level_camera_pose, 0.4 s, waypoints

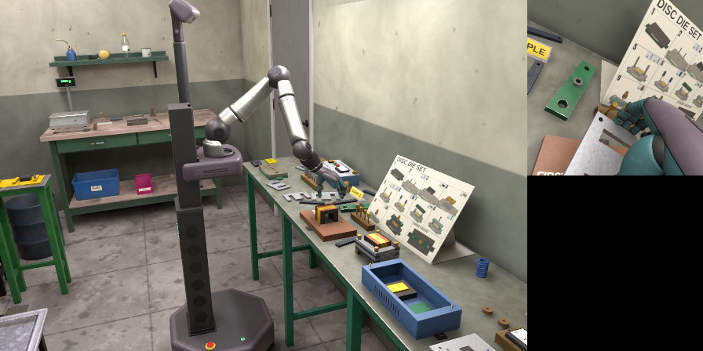R 257 656 1609, 3 100 3, 100 -3 -7, 74, tips 15 3 125, 21 92 126, 4 92 125, -13 92 121, -27 87 110. Base. Camera 1625, -1 33 94, 100 4 0
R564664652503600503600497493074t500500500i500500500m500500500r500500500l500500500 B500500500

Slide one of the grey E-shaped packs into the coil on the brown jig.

R557669659501600503596498526060t500533496i499482500m501490500r501495500l500502499
